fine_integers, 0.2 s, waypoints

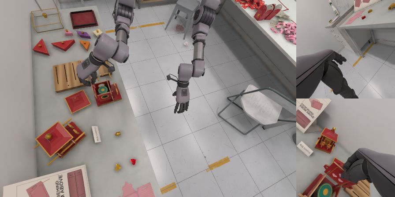R 547 -482 978, -2 -5 -100, 37 -93 4, 0, tips 15 41 125, 21 56 125, 5 54 126, -12 42 56, -28 40 51. L 609 -14 814, 0 0 -100, -100 0 0, 96, tips 15 12 123, 26 -105 124, 5 -106 125, -16 -106 122, -40 -102 103. Base. Camera 916 -295 1570, -41 13 -90, 9 99 10
54670,-48208,97772,30435,5829,-433,0,1501,4077,12497,2117,5558,12537,500,5429,12585,-1173,4239,5583,-2768,3989,5132,60930,-1441,81435,-22219,22207,3,9600,1502,1197,12309,2592,-10542,12444,500,-10619,12530,-1612,-10633,12168,-3972,-10202,10318,0,0,0

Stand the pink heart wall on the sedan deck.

54578,-48171,95172,30408,5961,-430,0,1594,5345,12078,2019,4885,12303,500,4775,12285,-1162,4243,5575,-2736,3951,5156,60927,-1425,81427,-22214,22208,7,9600,1500,1194,12310,2592,-10540,12445,500,-10616,12531,-1611,-10633,12168,-3972,-10201,10319,-2,2,1
